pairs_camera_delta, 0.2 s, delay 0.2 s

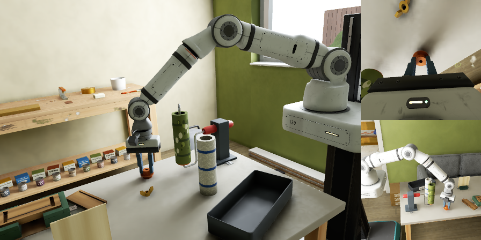R -120 175 950, 8 95 30, -99 5 11, 25. Base. Camera 467, -8 -95 -29

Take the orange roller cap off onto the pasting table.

position x=+0 y=+1 z=+0 rotation rx=+0.0 ry=-0.1 rz=-0.1 grip=+11 | base forward=+0 left=+0 turn_left=+0.0
